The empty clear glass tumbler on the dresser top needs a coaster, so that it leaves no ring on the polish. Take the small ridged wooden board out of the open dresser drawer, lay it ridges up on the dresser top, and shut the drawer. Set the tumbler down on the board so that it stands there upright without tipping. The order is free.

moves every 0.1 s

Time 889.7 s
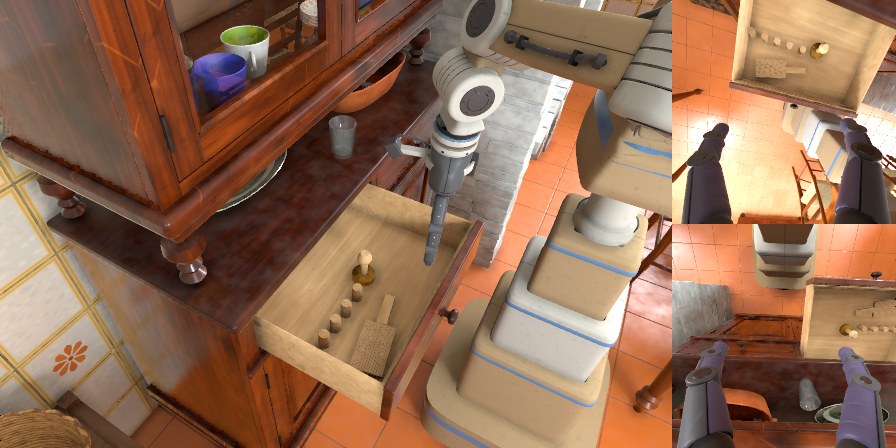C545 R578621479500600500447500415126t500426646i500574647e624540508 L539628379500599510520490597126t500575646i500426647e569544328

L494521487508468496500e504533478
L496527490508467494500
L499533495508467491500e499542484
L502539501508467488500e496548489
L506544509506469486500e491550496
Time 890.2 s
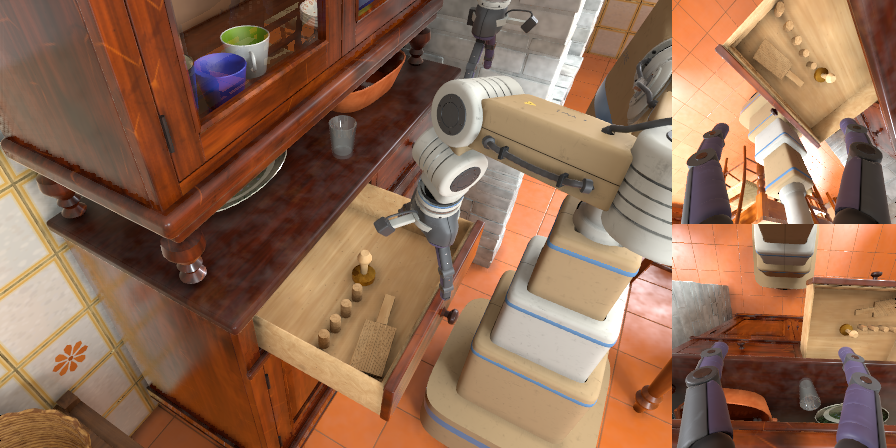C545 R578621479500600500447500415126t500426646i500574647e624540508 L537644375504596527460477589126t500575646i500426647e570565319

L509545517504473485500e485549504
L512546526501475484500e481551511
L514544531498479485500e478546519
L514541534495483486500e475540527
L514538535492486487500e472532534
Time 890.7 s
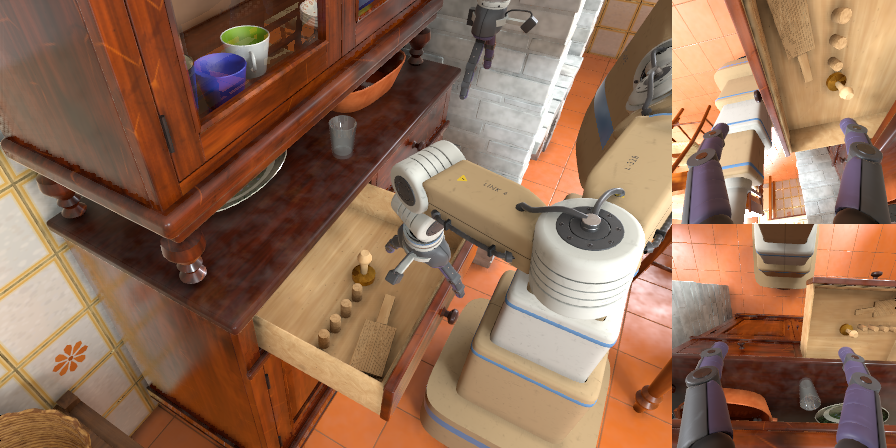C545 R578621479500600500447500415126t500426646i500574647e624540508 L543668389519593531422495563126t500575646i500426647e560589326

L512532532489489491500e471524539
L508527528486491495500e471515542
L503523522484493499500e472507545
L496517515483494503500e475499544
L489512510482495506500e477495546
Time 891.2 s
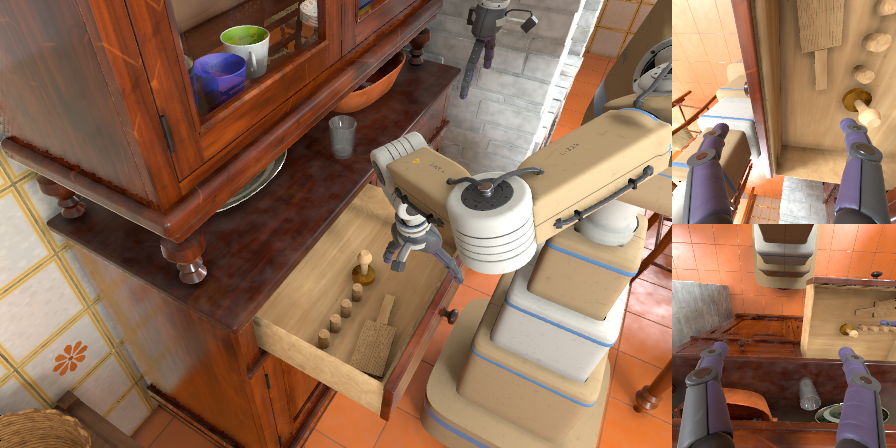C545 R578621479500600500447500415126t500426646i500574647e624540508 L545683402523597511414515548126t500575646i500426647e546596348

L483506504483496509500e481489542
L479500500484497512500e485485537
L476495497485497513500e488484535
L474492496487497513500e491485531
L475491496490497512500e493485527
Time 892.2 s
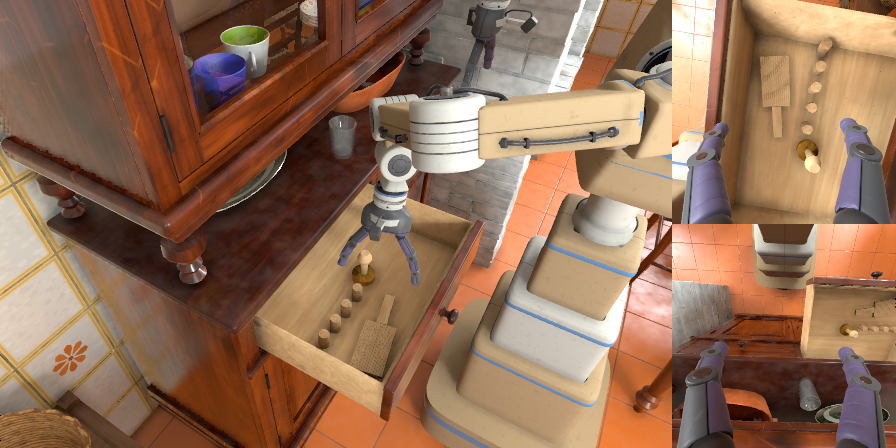C545 R578621479500600500447500415126t500426646i500574647e624540508 L523681399491597476406500535126t500575646i500426647e538584373

hold
hold
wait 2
L503497500
L504497500
hold
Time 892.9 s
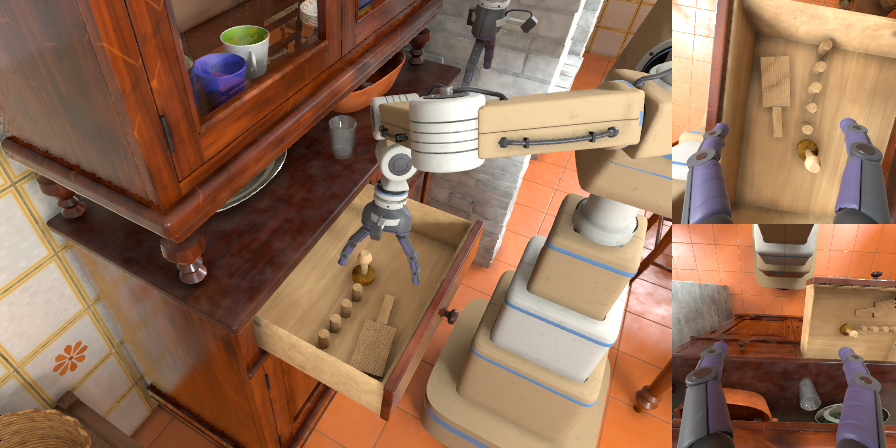C545 R578621479500600500447500415126t500426646i500574647e624540508 L524680399491597476406500535126t500575646i500426647e538584373

hold
L502503500t500497500i500504500
L504509499t500488500i500512500
L505516499t500488500i500512500e501508504
L505520499t500490500i500511500e501510506
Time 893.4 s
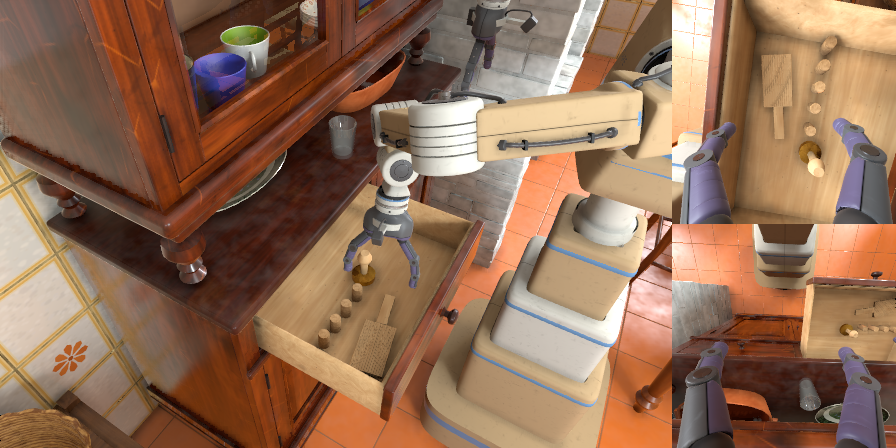C545 R578621479500600500447500415126t500426646i500574647e624540508 L525684399492597476406501535111t500564646i500437647e538586374

L506525498t500493500i500511500
L507528497t500495500i500511500
L507530497t500495500i500511500
L507529498t500494500i500511498
L507528498t500493499i500511493
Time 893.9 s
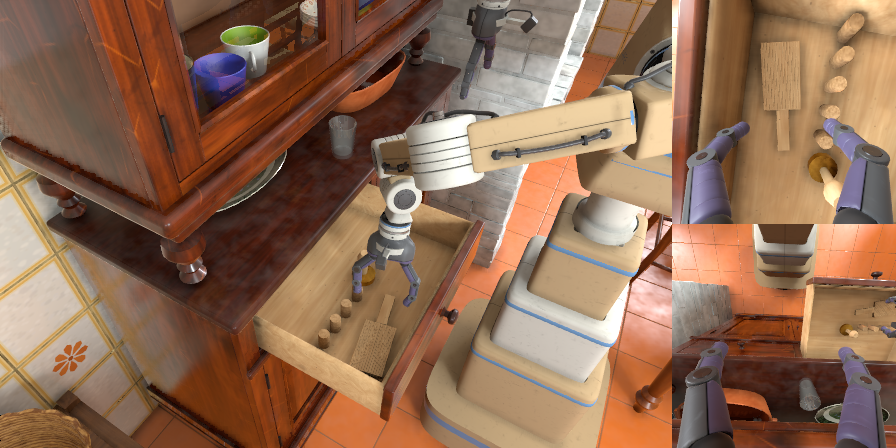C545 R578621479500600500447500415126t500426646i500574647e624540508 L527700398492597475406501535085t500554646i500453646e539595377

L506525498t500492500i500512488
L505523498t500492498i500512486
L504521499t500492495i500504493
L503519499t500492492i500504495
L503517500t500491489i500502498
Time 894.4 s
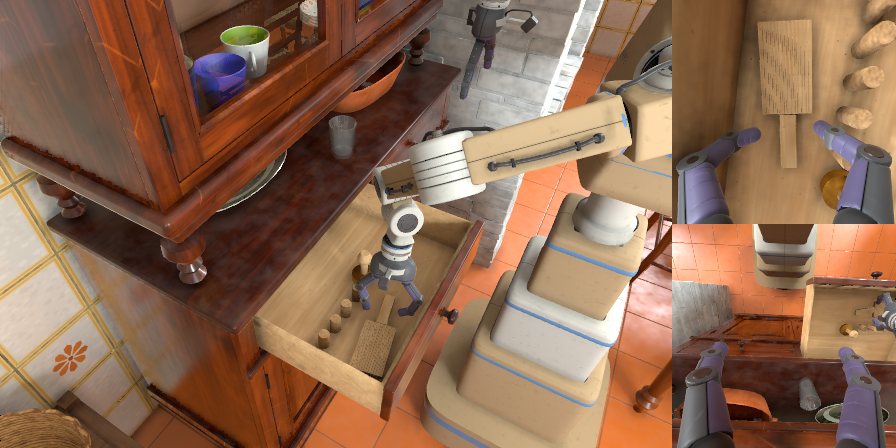C545 R578621479500600500447500415126t500426646i500574647e624540508 L529713397492597476406501535057t500541641i500468632e542604380

L502512500t500489491i500502499
L502508500t500489498i500511495
L502504500t500501500i500501500
Lt500502497
Lt500501495i500495502
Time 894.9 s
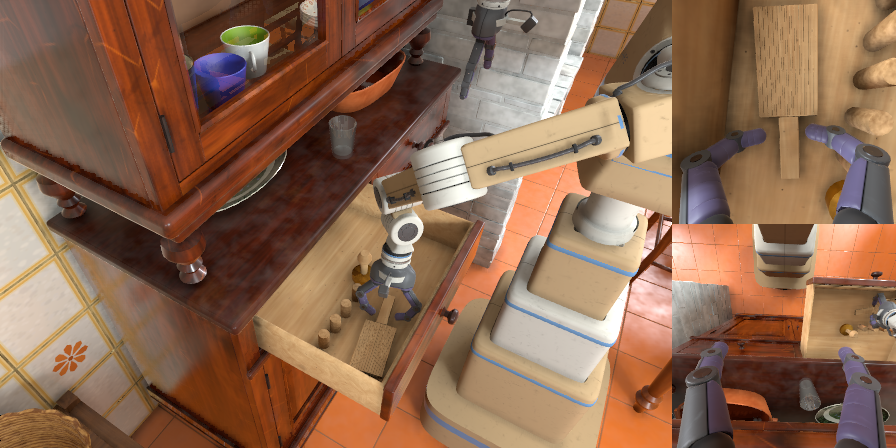C545 R578621479500600500447500415126t500426646i500574647e624540508 L529718397492597476406501535043t500532633i500473630e543607381

Lt500498499i500505498
Lt500492500i500514494
Lt500501500i500499500
Lt500501498i500493502
L501498500t500503499
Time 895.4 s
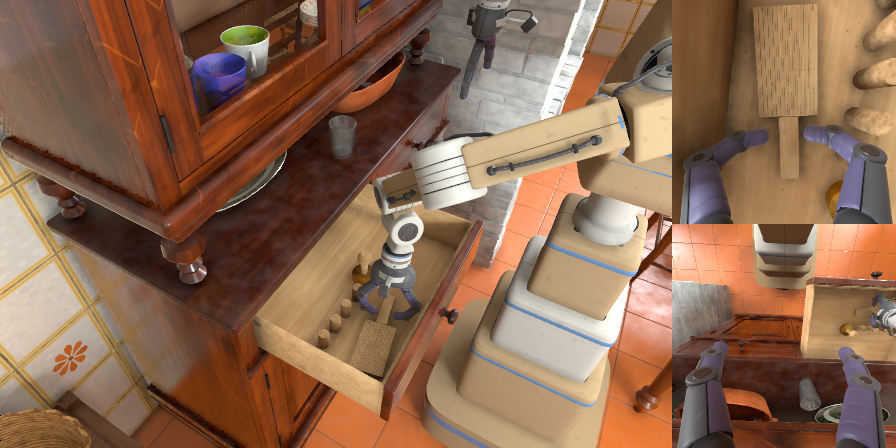C545 R578621479500600500447500415126t500426646i500574647e624540508 L529718397491597476406500535039t500530631i500474629e543607381

hold
hold
L500499500
L499500501
L499502501
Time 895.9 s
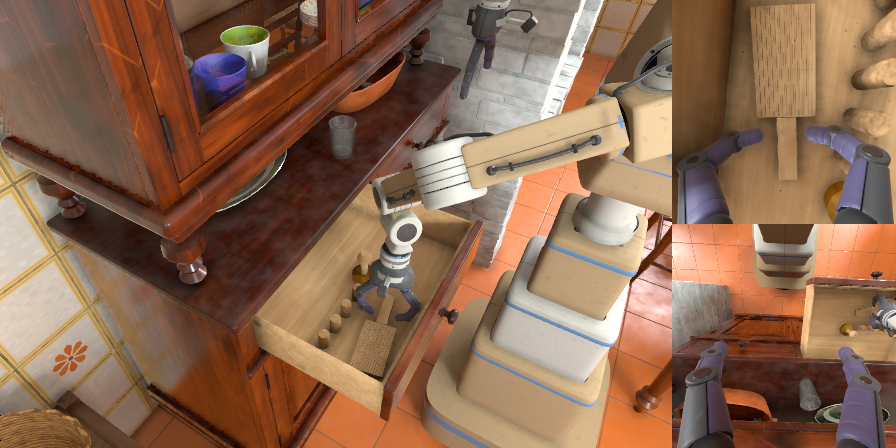C545 R578621479500600500447500415126t500426646i500574647e624540508 L528718397491597476406500535044t500531630i500470630e543607382

L500504500
L501504500
L502504500
L501504500
L501504500
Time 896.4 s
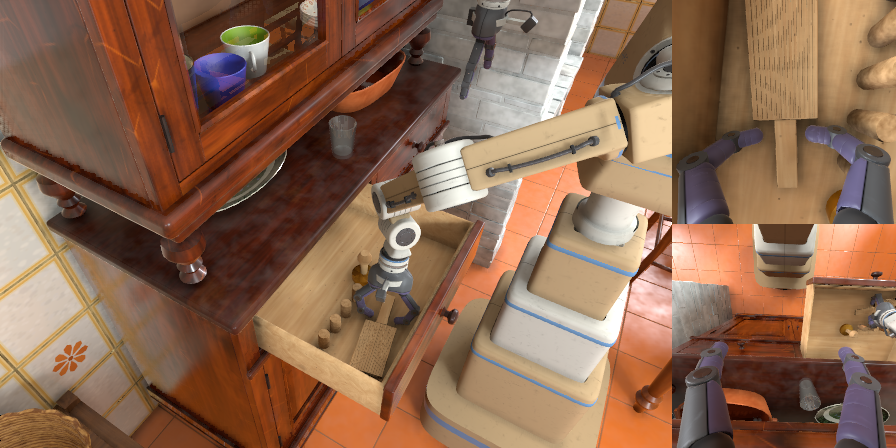C545 R578621479500600500447500415126t500426646i500574647e624540508 L528721397492597476406501535044t500531630i500470630e544609383

L501504500
L502504500
L501498500
L502497500i500500501
hold
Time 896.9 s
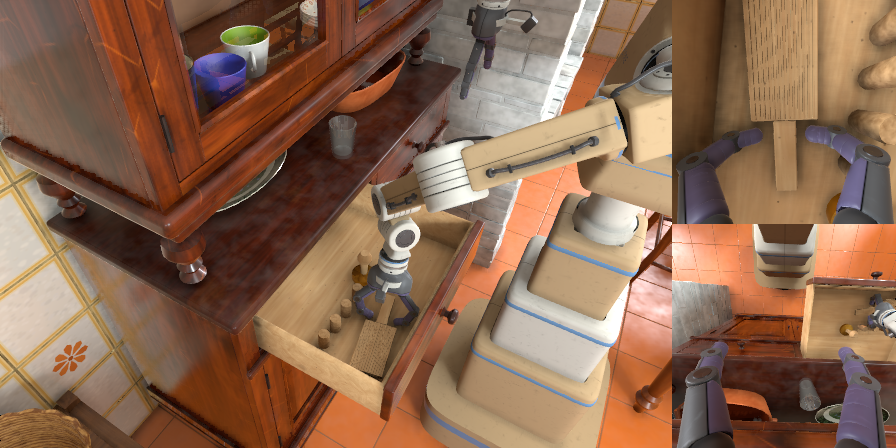C545 R578621479500600500447500415126t500426646i500574647e624540508 L528722397491597476406500535044t500531630i500470630e545610383

hold
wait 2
Lt500496500i500502500
Lt500494500i500505500
Lt500494500
Li500505500
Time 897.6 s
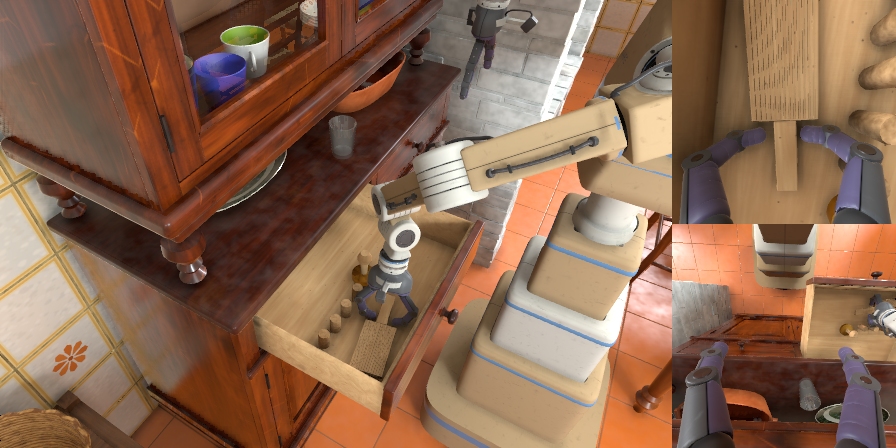C545 R578621479500600500447500415126t500426646i500574647e624540508 L528722397491597476406500535034t500525630i500474630e545610383

Lt500498500i500505500
Lt500498500i500505500
Lt500503500i500505500
Li500505500
Li500505500
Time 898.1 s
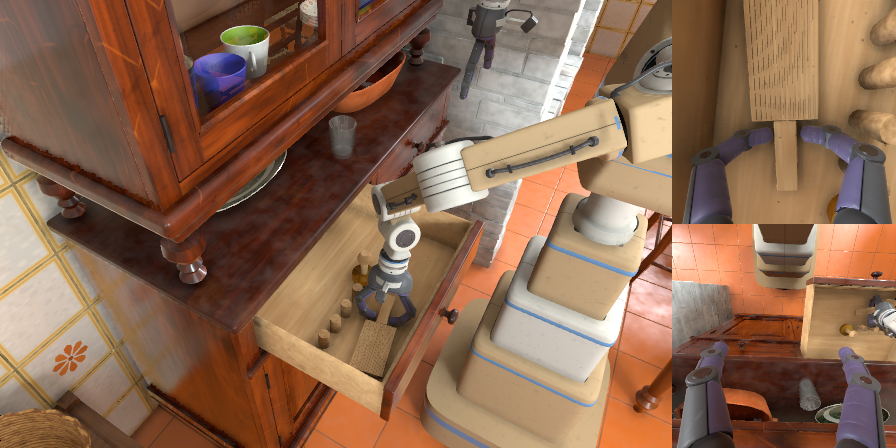C545 R578621479500600500447500415126t500426646i500574647e624540508 L528722397491597476406500535028t500526630i500482630e545610383

Li500505500
Li500505500
Li500505500
Li500505500
Li500505500
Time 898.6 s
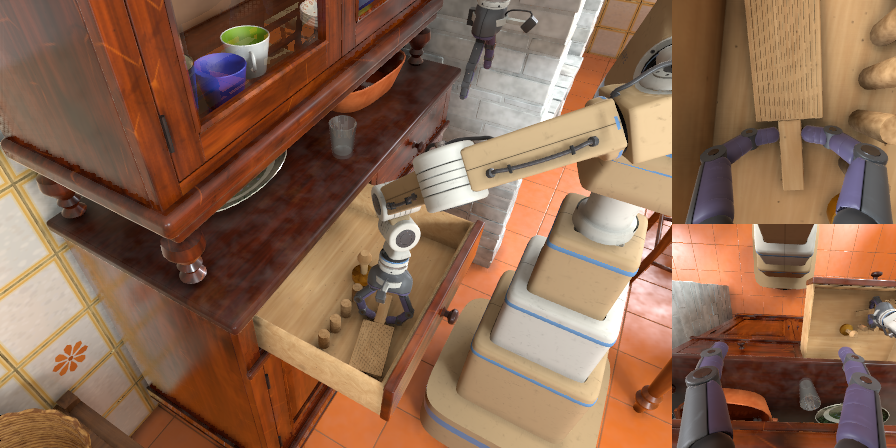C545 R578621479500600500447500415126t500426646i500574647e624540508 L528722397491597476406500535022t500527630i500488631e545610383

Lt500496499i500502499
Lt500488496i500510493
Lt500482492i500519486
Lt500481491i500524482
Lt500483491
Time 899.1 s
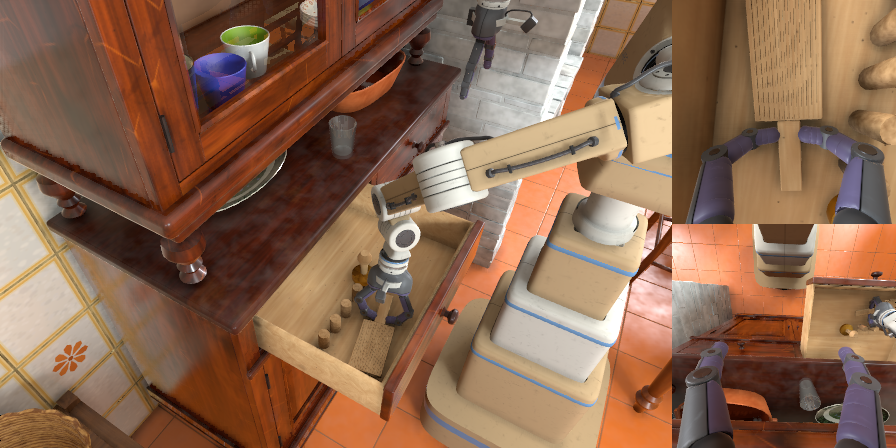C545 R578621479500600500447500415126t500426646i500574647e624540508 L528722397491597476406500535018t500523630i500488630e545610383

L502490501t500482491i500526481
L501478501500501501500
L500465501500502501500
L500456503499503500500
L498451511499505500500
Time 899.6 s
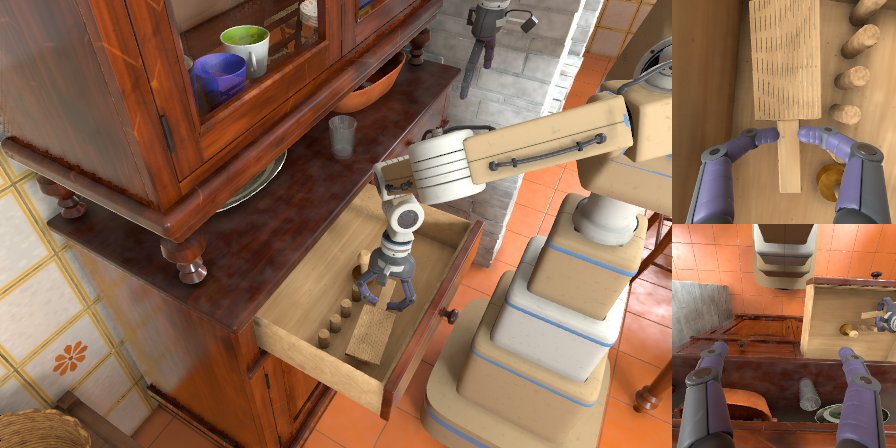C545 R578621479500600500447500415126t500426646i500574647e624540508 L528707398490597476408499538018t500522630i500488631e541602379

L496452520498508501500
L494454528497511501500
L493456535497513502500
L493458538497514502500e499471534
L492459538497515502500e501467536
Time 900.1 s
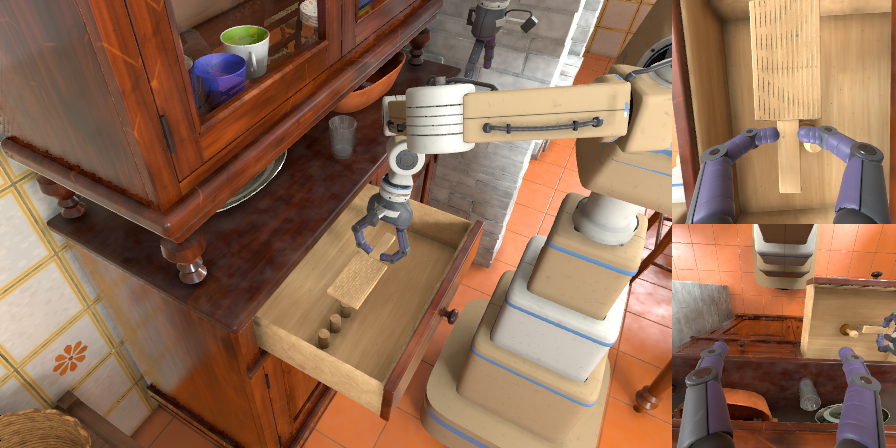C545 R578621479500600500447500415126t500426646i500574647e624540508 L524684414481595476418498557018t500522630i500488631e539588387

L489460540497516502500e504469538
L487466541497516502500e508473539
L481473544498517502500e512482540
L477483546497518503500e514494541
Re499502500 L473493546497518503500e517507541
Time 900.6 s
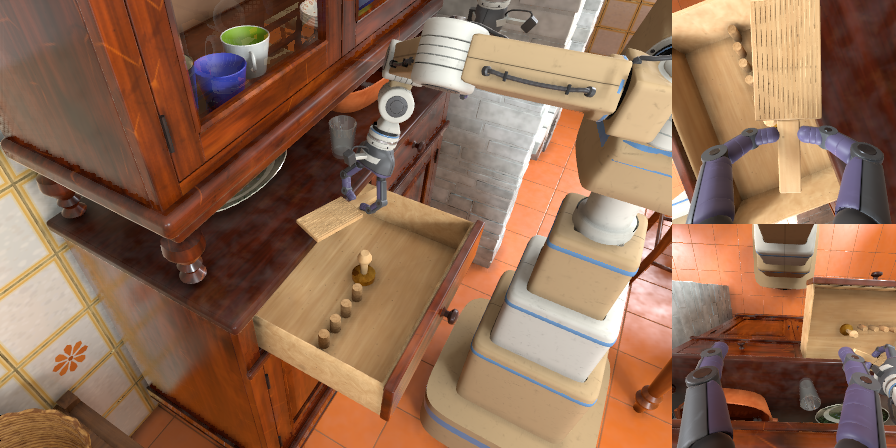C545 R578621479500600500447500415126t500426646i500574647e624540508 L513671437471593479440499580018t500522630i500488631e543576407

L471501545498518503500
L471507540498517503500
L473511535498517503500
L480511525499513503500
L489511514500507503500e526535523
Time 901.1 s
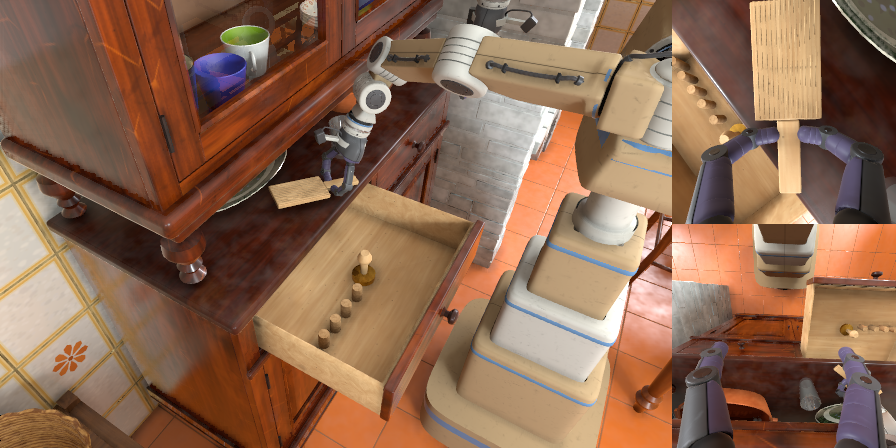C545 R578621479500600500447500415126t500426646i500574647e624540508 L500676455464592485463501593018t500522630i500488631e557587427

L497507506e519525513
L501503501500501502500e510513506
Le503504501
hold
hold
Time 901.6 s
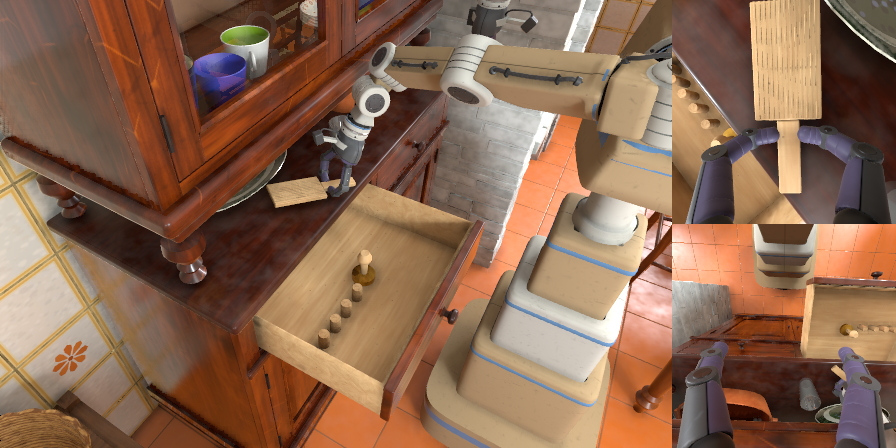C545 R578621479500600500447500415126t500426646i500574647e624540508 L499678457462591485464500593018t500522630i500488631e561593430

L503500497
L503502497
L503503498e507511503
L503503498e507511502
L504504498
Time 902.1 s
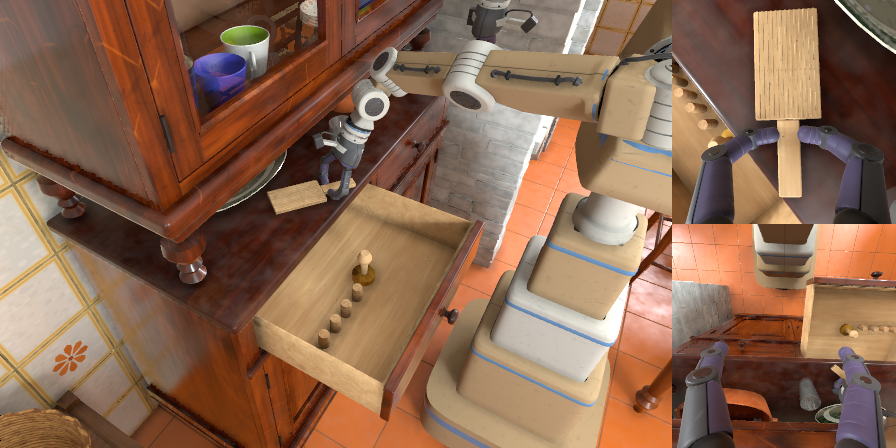C545 R578621479500600500447500415126t500426646i500574647e624540508 L499680457462591485464500593018t500522630i500488631e563596431

L504504498
L503497498
hold
hold
Li500527479
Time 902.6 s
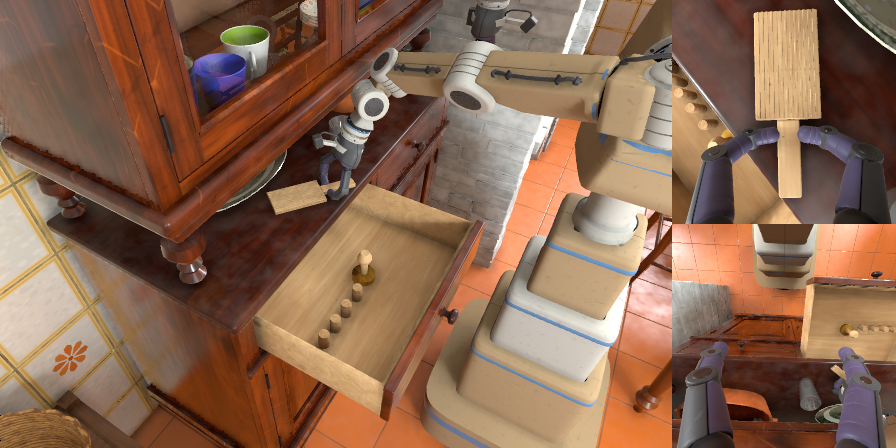C545 R578622479500600500447500415126t500426646i500574647e624540508 L499680457462591485464500593018t500522630i500488631e563597431

hold
hold
Lt500488495i500519488
L503497498t500497499i500505498
R504499503 L503496498t500502500i500499500
R506500507 L504495497t500504500i500497500
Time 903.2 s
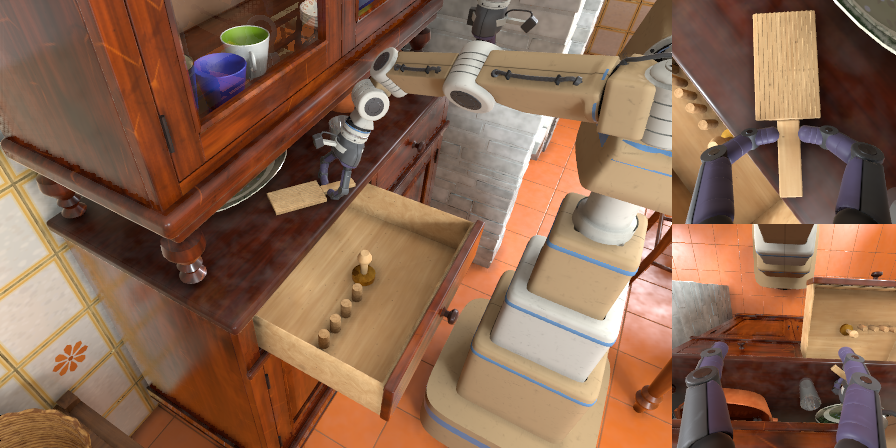C545 R578621479500600500447500415126t500426646i500574647e624540508 L499680457462591485464500593020t500524631i500487631e563596431

R510502513 L506486497500501501500t500506500i500491499
R513503518 L509477499500503502500t500513503i500476502
R515503522e509495522 L517474503500507505500t500516511i500470515e473470476
R516503524e512493522 L525479506500511509500t500528514i500464515
R518503525 L530482508500514511500
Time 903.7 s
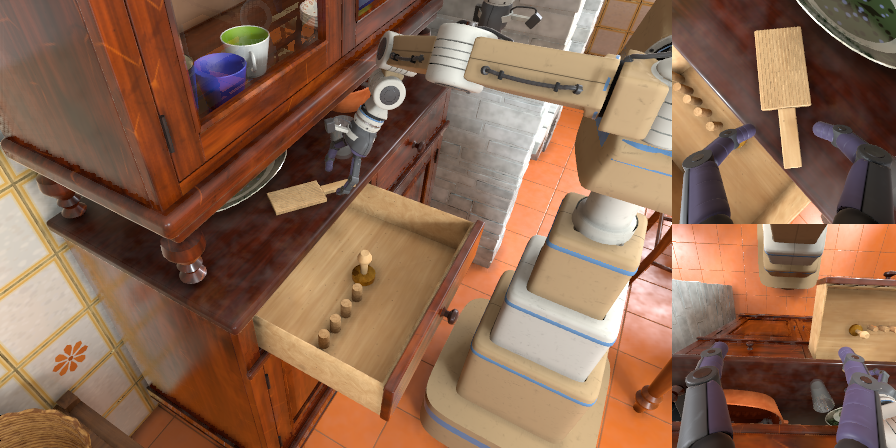C545 R584623489500600500447500415126t500426646i500574647e629538519 L504671458453588490473497596075t500546642i500454644e552583421

R519504526 L532486509499514511500t500512504i500488502
R518504527 L531487512499514512500t500502501
R516504525 L528487516499514512500t500501500i500499500
R514503520 L525485521499515512500
R511502516 L521482526499515513500
